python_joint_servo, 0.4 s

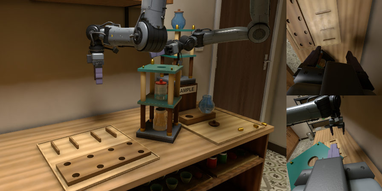R joints 2 25 -37 102 -46 2 13, 330 70 1181, 10 96 -25, 99 -11 0, 0. L joints -5 5 1 101 40 -98 34, 387 333 1073, 0 0 -100, 96 -28 0, 85. Torso joints 768. Base. Camera -615 717 1292, 81 -51 -27, -53 -85 1
right.servo_j([0.028, 0.437, -0.653, 1.776, -0.803, 0.041, 0.225])
right.gripper.move(0.000)
left.servo_j([-0.082, 0.091, 0.023, 1.757, 0.692, -1.711, 0.585])
left.gripper.move(0.085)
torso.move(0.768)
base.move(0.000, 0.000, 0.000)

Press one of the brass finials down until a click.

right.servo_j([0.025, 0.435, -0.659, 1.753, -0.798, 0.055, 0.204])
